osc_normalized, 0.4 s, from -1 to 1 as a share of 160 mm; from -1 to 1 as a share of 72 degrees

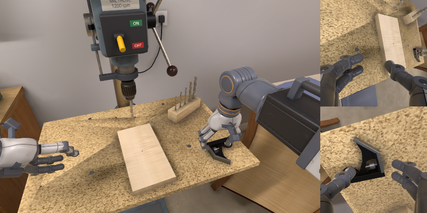R 579 -137 950, 12 -2 -99, 20 98 0, 61, tips 0 -40 146, 12 39 147, -12 39 146. L 592 304 1039, 37 -58 -73, -19 -81 55, 35, tips 0 27 146, 12 -25 147, -12 -25 147. Camera 229 169 1401, 78 -25 -57, -32 -95 -2

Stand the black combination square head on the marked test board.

[0.000, -0.003, -0.020, 0.000, -0.002, -0.001, 0.02, 0.000, 0.000, 0.000, 0.000, 0.000, 0.000, 0.000, 0.000, 0.000, 0.000, 0.000, 0.000, 0.000, 0.000, 0.000, 0.45, 0.000, 0.000, 0.000, 0.000, 0.000, 0.000, 0.000, 0.000, 0.000]
